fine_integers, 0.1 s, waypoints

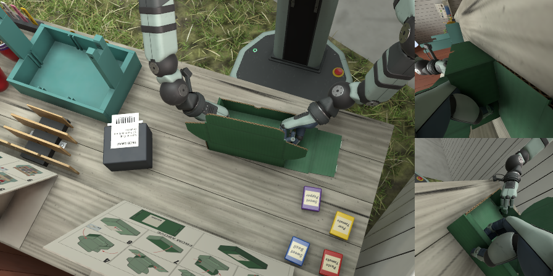R 513 -98 36, 0 -4 -100, -13 99 -4, 9, tips 12 26 105, 19 48 103, 5 47 102, -9 41 53. L 522 107 24, 79 4 -61, -9 100 -5, 0, tips 12 -36 103, 17 -45 105, 6 -45 105, -8 -36 47. Base. Camera 920 148 1111, -30 -22 -93, -36 93 -10
51299,-9783,3590,-1982,31341,-621,865,1239,2614,10461,1877,4752,10325,461,4727,10244,-916,4057,5263,52239,10693,2438,-1238,22295,-71,0,1230,-3552,10338,1745,-4483,10477,589,-4495,10526,-839,-3618,4726,0,0,0

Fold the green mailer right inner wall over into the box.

51652,-10546,3765,-1606,31337,2811,45,1649,5899,8833,1782,4160,10118,450,4441,10111,-897,3864,5063,52200,10730,1651,-1094,22306,52,80,1993,-6518,8555,1605,-2915,9732,361,-2967,9603,-835,-3574,4759,2,-14,-3
